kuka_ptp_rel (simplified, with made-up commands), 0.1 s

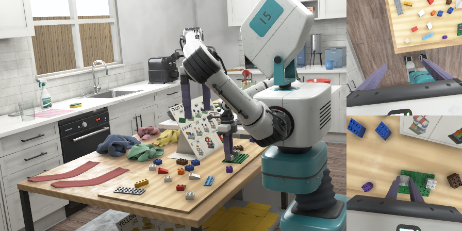R joints 107 58 -119 104 -85 74 -140, 449 -312 40, 0 -1 -100, 7 -100 1, 30. L joints 154 40 -112 104 141 -101 59, 326 181 371, 0 0 -100, 0 -100 0, 128. Torso joints 372. Base. Camera -375 1425 657, 53 -82 -20, -85 -53 -8

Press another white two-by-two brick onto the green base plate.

R: GRIP(19.3)
